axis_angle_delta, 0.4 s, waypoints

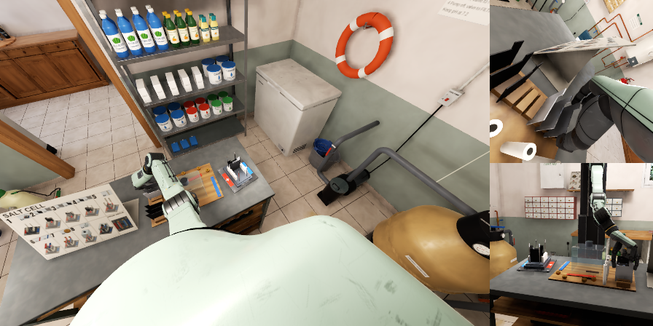R 782 61 95, 27 -8 -96, 29 96 0, 50, tips 20 8 149, 19 102 150, 8 52 81, -13 50 72. Base. Camera 84 -49 940, 43 -39 -82, -67 -74 0

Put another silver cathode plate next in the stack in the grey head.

position: -0.1 0.0 4.3; rotation: 0.06 0.06 -1.00 5.4; gripper: 3.5; thumb: 0.1 1.1 0.0; index: 0.1 -1.1 0.0; middle: 0.0 0.0 -0.3; ring: 0.0 0.1 -0.4
base: 0.0 0.0 0.0
